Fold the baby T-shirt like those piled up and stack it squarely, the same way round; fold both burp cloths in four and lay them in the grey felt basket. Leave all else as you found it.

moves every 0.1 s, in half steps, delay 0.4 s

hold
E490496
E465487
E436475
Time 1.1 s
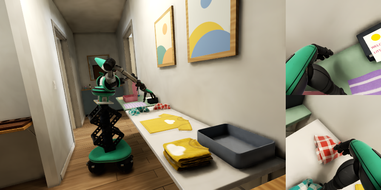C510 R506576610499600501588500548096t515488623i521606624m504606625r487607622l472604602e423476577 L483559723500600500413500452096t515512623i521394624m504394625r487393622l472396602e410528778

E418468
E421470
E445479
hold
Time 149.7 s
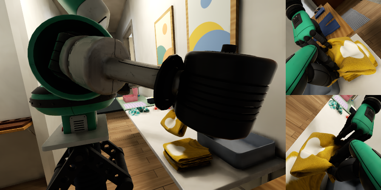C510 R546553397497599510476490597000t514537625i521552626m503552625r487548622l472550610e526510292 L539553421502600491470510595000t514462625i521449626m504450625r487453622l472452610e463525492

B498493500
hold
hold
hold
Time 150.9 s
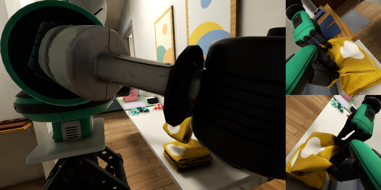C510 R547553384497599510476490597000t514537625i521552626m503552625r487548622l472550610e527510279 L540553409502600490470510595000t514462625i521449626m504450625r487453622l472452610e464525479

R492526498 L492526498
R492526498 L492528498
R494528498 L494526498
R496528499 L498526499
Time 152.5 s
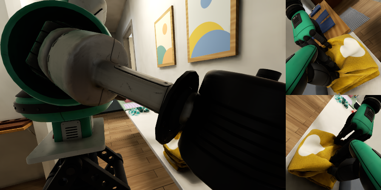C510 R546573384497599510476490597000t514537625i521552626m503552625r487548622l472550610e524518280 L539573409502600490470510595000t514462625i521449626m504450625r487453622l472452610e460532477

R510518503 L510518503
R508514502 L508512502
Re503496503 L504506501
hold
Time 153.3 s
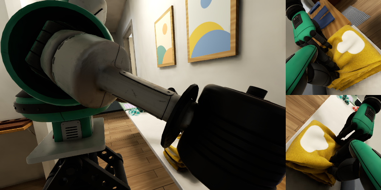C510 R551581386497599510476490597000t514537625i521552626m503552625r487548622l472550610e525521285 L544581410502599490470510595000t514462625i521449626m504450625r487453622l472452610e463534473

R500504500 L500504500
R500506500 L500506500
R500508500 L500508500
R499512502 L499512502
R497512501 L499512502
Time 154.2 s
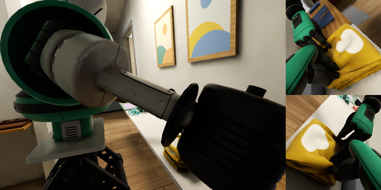C510 R551583386498599510476490597000t514537625i521552626m503552625r487548622l472550610e525522285 L544583411502599490470510595000t514462625i521449626m504450625r487453622l472452610e462535473

hold
hold
hold
R501506496t506539479 L499504504t506461479l500499500
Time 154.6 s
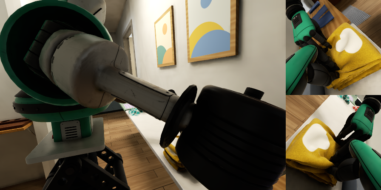C510 R551584386498599510476490597000t514537625i521552626m503552625r487547622l472550610e525522285 L544584410503599490470510595000t514462625i521449626m504450625r487453622l472452610e462535473

R500502494t504528487i499487494m501497497r500506501l498505501 L498502506t504472487i499512494m501503497r500494501l499495500
R502502492t502503497i500506499m501510499r500514501l498513501 L498502508t502497497i500494499m500488500r499487501l498484501
R502504492t501485500i500517500m501514500r500522500l499520500 L498504508t501515500i500481499m500480500r500478500l500478500
R502504492t501481500i500519499m501518500r501519500l501521499 L498504508t501520501i500482500m500483500r500483500
R502504492t500479501i500518499m501516501r501512498l502513499 L496504507t500521501i500481499m500483500r501492499
R502504494t500492500i500513499m501513500r500506499 L496504505t500509500i500487499m500488500r501494499l501494499
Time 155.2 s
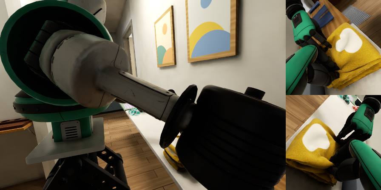C510 R551583386498599510476490597000t514538625i521552626m503553625r487548622l472551610e525522285 L544584411503599490470510595000t514462625i521449626m504450625r487452622l472450610e462535473

R502502494t500499500i500508499 L498502506t500501500i500490499m500491500
R502502494i500504500m500505501 L498502506t500498500
R500502494 L498502506i500498500m500499500
R502502492i500499501m499501502 L498502506i500500501m500501501
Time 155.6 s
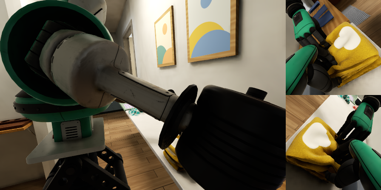C510 R552584384498599510476490597034t515522624i521571625m504571624r488571622l472574610e525522284 L543584413503599490470510595033t515478625i521430625m504430625r487431622l472429610e461535474

R502504492i500496501m499499501r500499500 L498502508i500502501m500502501
R502504492i500494501 L498502508i500503501m500504500
R502504492i500494500m500496500 L498504506i500505501m500505500
Ri500494500m500495500 L499504504i500505500m500505500
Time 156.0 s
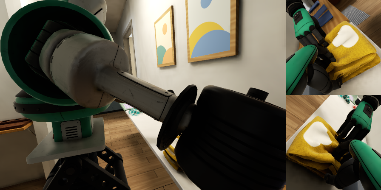C510 R552584383498599510476490597042t515521624i521579624m505577625r487574621l472575610e524522283 L543585414503599490470510595043t515479624i521421624m504422625r488427621l472425609e460535474

Rm500495500 Li500506500m500505500
Ri500496500m500495500 Lm500505500
Ri500496500m500495500 Li500505500m500505499
Li500505500
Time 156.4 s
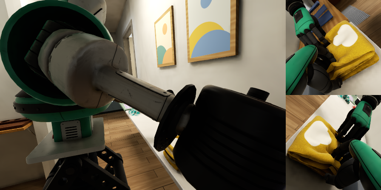C510 R552584382498599510476489597040t515521624i521575626m504578626r487573621l472575610e524522282 L542585415503599490470510595041t515479624i521423625m504423625r488427621l472425609e460535475

Ri500497499m500495499 Lm500504499
Ri500498499 L499502502i500504499
R501496496 L499492502
R501480496i500499500 L501478504
R504466495 L501464504
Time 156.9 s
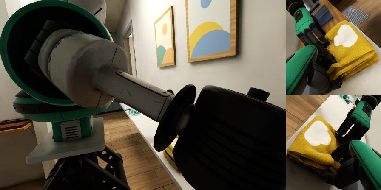C510 R552584382498599511476489597037t515521624i521571626m504573626r487573621l472575610e524522282 L542585415503599490470511595037t515479624i521427626m504428625r488427621l472425609e460535475

R504456493i500501500m500501500 L498454506i500499500m500499500
R504454489498504499500i500502500m500502500 L494454511502494501500i500498500m500498500
R503458484494510500500m500503500 L494456517506486502500i500497500e491474522
R507460477492516499500 L493460523507478504500
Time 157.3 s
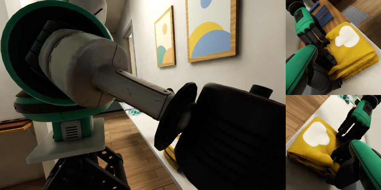C510 R553582381497599510476490597034t515521624i521570625m504570625r487573621l472575610e524521281 L542582416502599490470510595034t515479624i521430625m504430625r488427621l472425609e459534475

R509462473488520498500i500501500 L491464527509470505500
R509470473488520498500 L492470525511470506500
R507480479490516499500 L494478519509476505500
R506488487494510500500 L496490511506486502500
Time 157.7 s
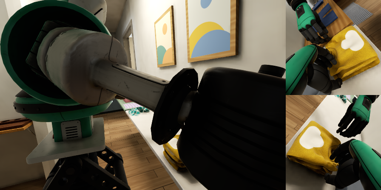C510 R554572378498600507481493598036t515521624i521572625m504572625r487573621l472575610e524517278 L541572419502600493463507593036t515479624i521428625m504428625r488427621l472425609e458530479

hold
L499500502
hold
Rt500501500i500499500m500499500r500499500 Lt500499500m500501500r500501500l500502500
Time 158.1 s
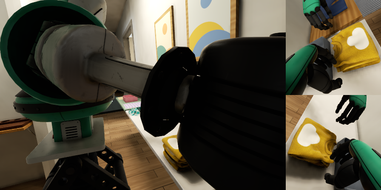C510 R555566373500600499494501600036t515521624i521572625m504573625r487573621l472575610e523512274 L539566424500600500445500584036t515479624i521427625m504428625r488427621l472425609e455525483

R500498494500504500500t500502500m500499500r500497500l500497500e498490493 L496498505500496500500t500498500m500500501r500503500l500503500
R502496488500510500500t501514498i500493499m500497500 L494496513500490500500t501487497i500505499m500503499
R504494480501518498500t500503500i500498500 L489494522500482500500t500497500i500503500m500502500
R505494472501524498500t501510498i500495499m500497499 L484492531498478499500t500493499i500503500m500503500
R506492468502526501500t499495501i500501500m500499500 L485492535498476499500t499505502i500498501m500500501
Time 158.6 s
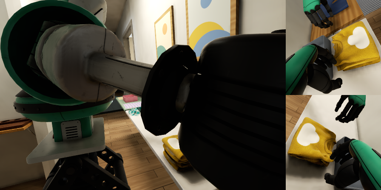C510 R556566372499600499495501600036t515521624i521572625m504572625r488572621l472574610e523512274 L539566424500600501444499583036t515479624i521427625m504429625r488428621l472426609e454525483

R505490470502526501500i500501501 L485492535500474500500t500498500i500501500m500501500
R505492470500526500500 L485492533500474500500t500504501i500500501m500499500
R508492469500526500500 L483492532500474500500i500501500
R508492469500526500500 L485492535500474500500
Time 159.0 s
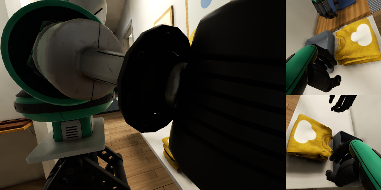C510 R557565367500600499510501599023t516530623i521567625m504569624r488570621l472572610e520509270 L537565430500600500433500574026t516471623i521431625m504431625r488430621l472428609e449523486

R506492468500526500500 L485492535500474500500
R506492468501526498500 L483492534499474502500
R506492468501526498500 L485492535499474502500
R506490468500526500500 L485492535500474500500
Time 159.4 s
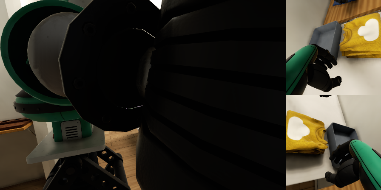C510 R558563361500600500530500596029t515524624i521569626m504569625r488570621l472572610e515506264 L533563437500600500420500559029t515475624i521431625m504430625r488430621l472428609e441518490

R507490471500526500500 L485492533500474500500
R506494475500522500500 L487494527500480500500
R504496480498516499500 L489494520500486500500
R501498490498508499500 L494496513500490500500
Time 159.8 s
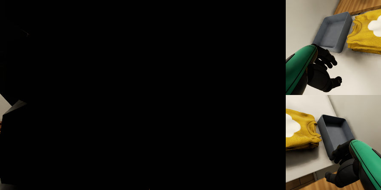C510 R560562354500600500548500588030t515524624i521569626m504569625r488570621l472572610e510503259 L530561445500600500409500542030t515475625i521431625m504430625r488430621l472428609e433513492

R501498496
hold
hold
hold
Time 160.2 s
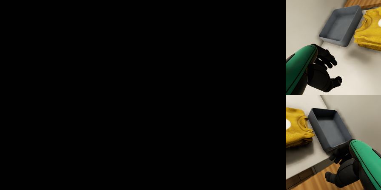C510 R561560349500600500560500580030t515524624i521569626m504569625r488570621l472572610e506500256 L527560450500600500404500529030t515475625i521431625m504430625r488430621l472428609e428508493

B500501500
B500504500
B500509500
B500513500
B500516500
B499519500
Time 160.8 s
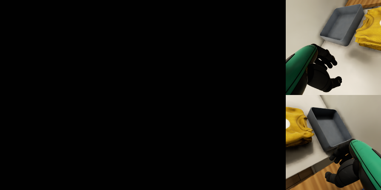C510 R561560349500600500561500580030t515524624i521569626m504569625r488570621l472572610e506500256 L527560451500600500404500528030t515475625i521431625m504430625r488430621l472428609e427507493

B499523500
B500527500
B500531500
B499534500
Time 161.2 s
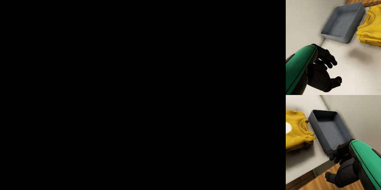C510 R559560354500600500561500580030t515524624i521569626m504569625r488570621l472572610e504500260 L526560456500600500404500528030t515475625i521431625m504430625r488430621l472428609e426507498

B499537500
B499540500
B499543500
B499546500
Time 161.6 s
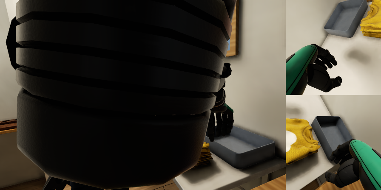C510 R556560364500600500561500580030t515524624i521569626m504569625r488570621l472572610e501500271 L522560466500600500404500528030t515475625i521431625m504430625r488430621l472428609e422507509

B500548500
B500551500
B499553500
B499555500
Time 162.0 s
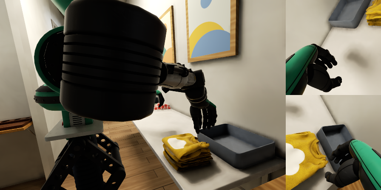C510 R550560381500600500561500580030t515524624i521569626m504569625r488570621l472572610e495500288 L516560483500600500404500528030t515475625i521431625m504430625r488430621l472428609e416507526

B499556500
B499558500
B499559500
B499560500
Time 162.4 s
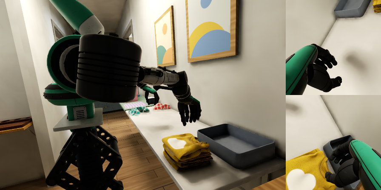C510 R543560402500600500561500580030t515524624i521569626m504569625r488570621l472572610e488500309 L510560504500600500404500528030t515475625i521431625m504430625r488430621l472428609e409507547

B499561500
B499562500
B499562500
L500500500 B499562500
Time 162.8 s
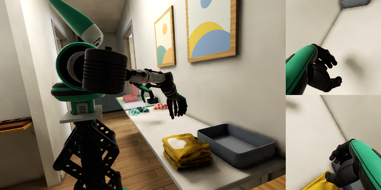C510 R535560426500600500561500580030t515524624i521569626m504569625r488570621l472572610e480500333 L501560528500600500404500528030t515475625i521431625m504430625r488430621l472428609e401507570

R500500500 B499562500
B499562500
B499561500
B499560500
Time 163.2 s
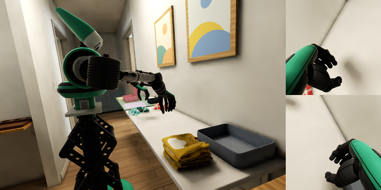C510 R526560451500600500561500580030t515524624i521569626m504569625r488570621l472572610e471500358 L493560553500600500404500528030t515475625i521431625m504430625r488430621l472428609e393507596

B499559500
B499557500
B499556500
B499554500
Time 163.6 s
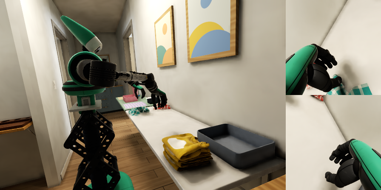C510 R518560477500600500561500580030t515524624i521569626m504569625r488570621l472572610e463500384 L484560579500600500404500528030t515475625i521431625m504430625r488430621l472428609e384507622

B499552499
B499550500
B499548500
B499545500
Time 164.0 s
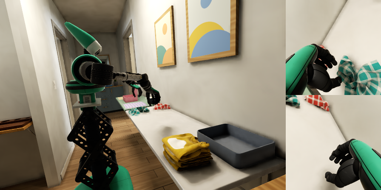C510 R509560501500600500561500580030t515524624i521569626m504569625r488570621l472572610e454500408 L476560603500600500404500528030t515475625i521431625m504430625r488430621l472428609e376507645

B500542500
B500539500
B499536500
B499533500
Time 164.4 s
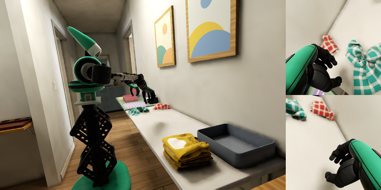C510 R502560522500600500561500580030t515524624i521569626m504569625r488570621l472572610e447500429 L469560624500600500404500528030t515475625i521431625m504430625r488430621l472428609e369507666

B500530500
B500526500
B499522500
B499519500
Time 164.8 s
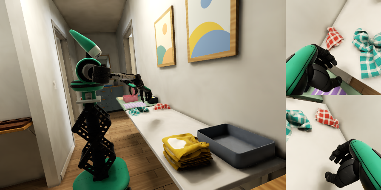C510 R497560538500600500561500580030t515524624i521569626m504569625r488570621l472572610e442500445 L463560640500600500404500528030t515475625i521431625m504430625r488430621l472428609e363507683

B500515500
B500511500
B500507500
B500504500
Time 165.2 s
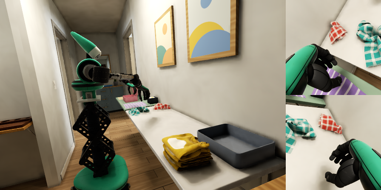C510 R493560550500600499561500580030t515524624i521569626m504569625r488570621l472572610e438500456 L460560652500600499404500528030t515475625i521431625m504430625r488430621l472428609e360507694

hold
hold
hold
hold
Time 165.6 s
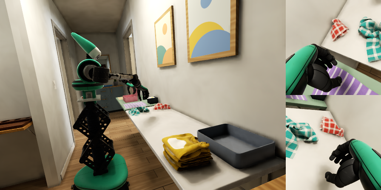C510 R491560554500600500561500580030t515524624i521569626m504569625r488570621l472572610e436500461 L458560656500600500404500528030t515475625i521431625m504430625r488430621l472428609e358507699

R496500505500494500500 L502500494500506500500
R493500510500488500500 L502500486500514500500
R488504517500480500500 L503504478500522500500
R485506520500474500500 L504508474500528500500
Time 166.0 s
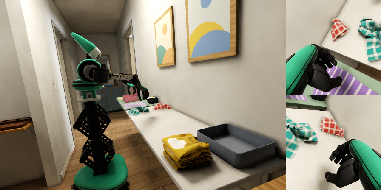C510 R491560554500600500561500580030t515524624i521569626m504569625r488570621l472572610e436500461 L458560656500600500404500528030t515475625i521431625m504430625r488430621l472428609e358507699

R483510520500474500500 L505510472500530500500
R483514522500474500500 L505512472500528500500
R483518520499474502500 L505516472500528500500
R485520520499474502500 L505520472501528498500
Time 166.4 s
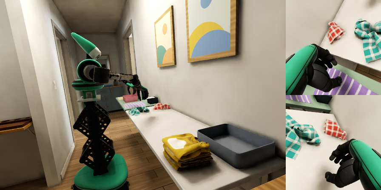C510 R490561557501600500553500585030t515524624i521569626m504569625r488570621l472572610e437501462 L458561654500600500407500537030t515475625i521431625m504430625r488430621l472428609e360509699

R485522520502474501500 L504524474501528498500
R483524520502474501500 L504526476500528500500
R483528520500474500500 L504528476500526500500
R483530520500474500500 L504530476500526500500
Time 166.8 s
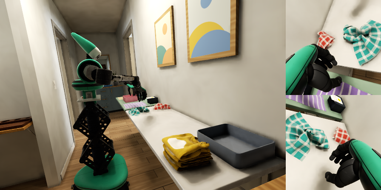C510 R486564561500600500535500593030t515524624i521569626m504569625r488570621l472572610e440503464 L459563647500600500418500557030t515475625i521431625m504430625r488430621l472428609e364514697

R484532518500474500500 L504530476500526500500
R484534516500474500500 L503532478500526500500
R484534518500476500500 L501534477500526500500
R484536518500476500500 L501536477500526500500
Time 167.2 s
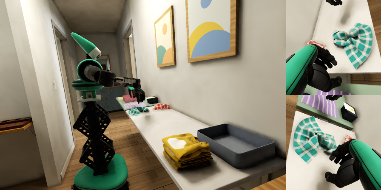C510 R483569565500600500516500599030t515524624i521569626m504569625r488570621l472572610e443507468 L460569642500600500431500573030t515475625i521431625m504430625r488430621l472428609e369519695

R484536518500476500500 L501538477500524500500
R484538518500476500500 L503538478500524500500
R481544519500474500500 L503544478500526500500
R482552517500474500500e515522530 L501552477500526500500
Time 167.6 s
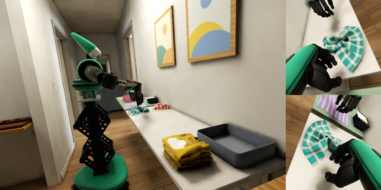C510 R479577569500600500497500600030t515524624i521569626m504569625r488570621l472572610e446511472 L461577637500600500447500585030t515475625i521431625m504430625r488430621l472428609e374525692

R487558513500482500500 L500558485501518498500
R494558506500490500500 L500558494501510498500
R496548501 L499548497
R498534499 L499536497500500500500
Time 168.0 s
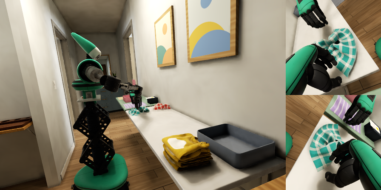C510 R475585574500600500478500598030t515524624i521569626m504569625r488570621l472572610e449517477 L461586632500600500465500594030t515475625i521431625m504430625r488430621l472428609e379530688

R500516500 L500518500
L500504500
L500500500
hold
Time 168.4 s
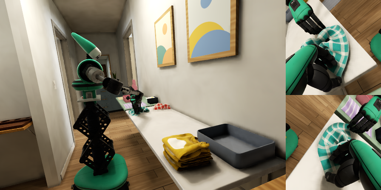C510 R474598575500600500469500595030t515524624i521569626m504569625r488570621l472572610e450522482 L461598630500600500474500597030t515475625i521431625m504430625r488430621l472428609e382535684

R500500500
R500502500 L500502500
R500504500 L500504500
R500506500 L498506499
R500506500 L498506499
R501508498 L499508502
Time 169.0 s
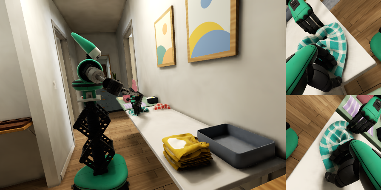C510 R474600575500600500469500595030t515524624i521569626m504569625r488570621l472572610e450523483 L461600630500600500474500596030t515475625i521431625m504430625r488430621l472428609e382536683

Ri500501500
R501506498
L500506500t500501500m500500501
Li500499501
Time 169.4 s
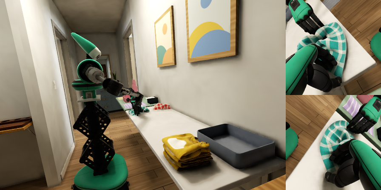C510 R473600576500600500469500595029t515524624i521568626m504569625r488570621l472572610e450523483 L461601630501600500474500596030t515475625i521431625m504431625r488430621l472428609e382536683

Ri500502500
Rm500501501
hold
Li500498500
hold
Rt500502500i500500501m500498501r500498500l500497500 Lt500497500i500503500m500503500r500502500l500503500
Rt500505500i500497500m500496500r500496500l500495500 Lt500495500i500505500m500505500r500504500l500505500
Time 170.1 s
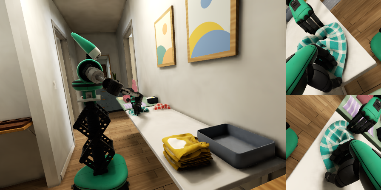C510 R473601576500600501469499595030t515524624i521569625m504569625r488570621l472572610e450523483 L461601629501600499474501596030t515476624i521432626m504431625r488430621l472428609e382536683

Ri500496500m500495500r500496500 Lm500505500l500505500
Rt500504500i500495500m500495500r500496500l500494500 Lt500495500i500505500m500505500r500504500l500505500
Rt500504500m500496500r500496500l500494500 Lt500495500i500505500m500505500r500504500l500505500
Rt500504500i500496500m500496500r500496500l500494500 Lt500495500i500505500m500505500r500504500l500505500
Rt500504500i500496500m500496500r500496500l500494500 Lt500494500i500505500m500505500r500504500l501505500
Rt500504500i500496500m500496500r500496500l500494500 Lt500494500i500505500m500505500r500504500l501505500
